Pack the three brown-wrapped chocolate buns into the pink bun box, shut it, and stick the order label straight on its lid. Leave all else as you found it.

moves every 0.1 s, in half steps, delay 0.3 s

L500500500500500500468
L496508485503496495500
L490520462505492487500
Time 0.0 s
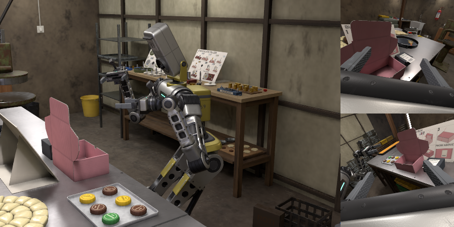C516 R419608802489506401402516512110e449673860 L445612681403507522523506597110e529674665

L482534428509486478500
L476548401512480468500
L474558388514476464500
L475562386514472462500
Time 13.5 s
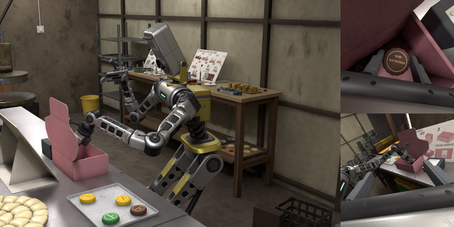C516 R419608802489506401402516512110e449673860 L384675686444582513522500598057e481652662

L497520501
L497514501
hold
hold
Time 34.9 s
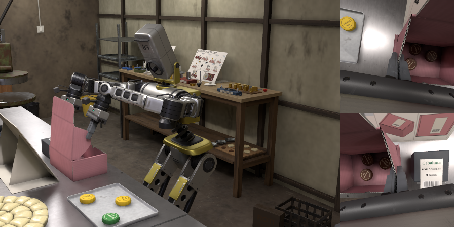C516 R377643701468590472431498572002e387613785 L413644654459587472443500582002e500608640

R522540515473506535500 L517546509478498526500
R520540514474502533500 L513536504486498517500
R515532510478500529500 L506522500494498506500
R510522507484500524500 L503512497500498500500
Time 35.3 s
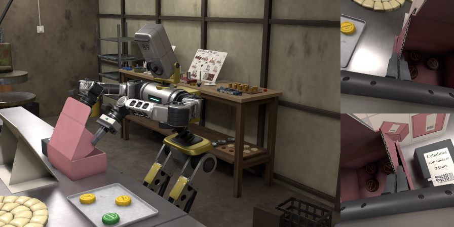C516 R383648701445575464446501584002e386617787 L417651659436562454440497580002e507615637

R506512503490500515500
hold
hold
hold
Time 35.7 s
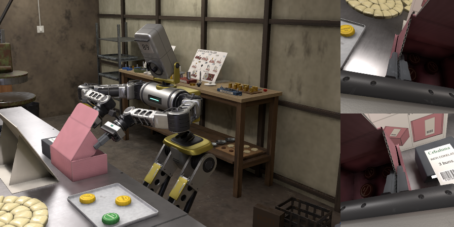C516 R387655704431556454446503584002e385623790 L418655659431551449440497580002e507620636

L501502499504498496523
hold
hold
hold
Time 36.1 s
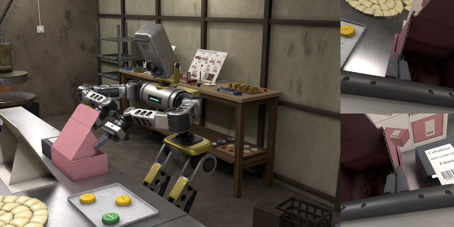C516 R387656704430554453446503584002e385624790 L418655659431551450440497580002e507620636

L504496504500508500500
L511490509499520499500
L521484510499534496500e568484490
Re500494497 L529482513497548494500e595480492
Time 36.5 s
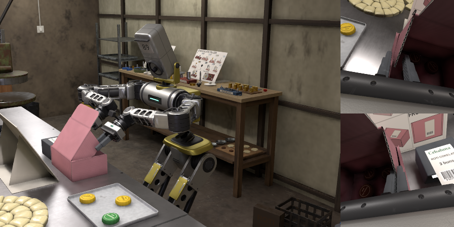C516 R387656704430554453446503584002e386624790 L418656659431553450440497580025e507620636

L534480509499552496500
L531478503501548496500
L526468492501538496500
L519454479501526496500
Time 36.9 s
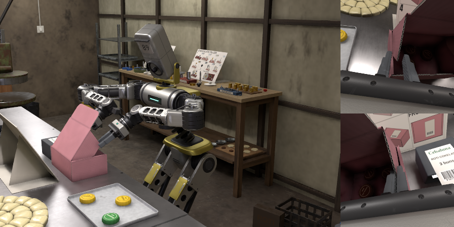C516 R387656704430553453446503584002e385624790 L423652662422555470465500594025e521617635

L510434468504516496500
L506416458504508493500
L499404462507506490500
L486396477513508487500
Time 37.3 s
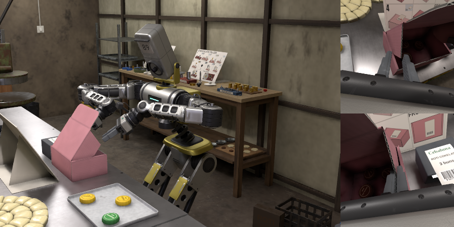C516 R387656704430553453446503584002e385623790 L429644659419558491488499599025e539615636

L464402509521514485500e436446500
L441418548529520481500
L429442579532522475500
L429470596534522469500
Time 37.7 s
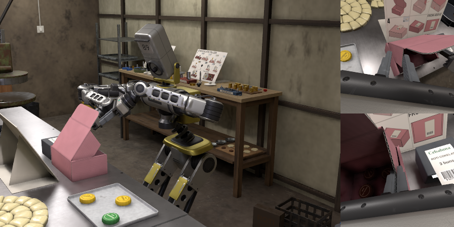C516 R387656704430553453446503584002e385623790 L427622652423564501494492600025e539609637

L443494594532518469500
L465510581523512475500
L490520562514506486500
L513526540507498496500
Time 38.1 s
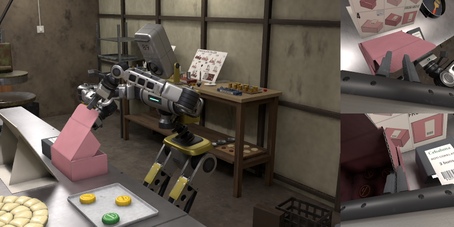C516 R387656704430554453446503584002e385623790 L412612670439574529506468595025e515598639

L526530524503494503500
L528530517500492508500e541506488
L522532515497492514500
L521534513494496517500
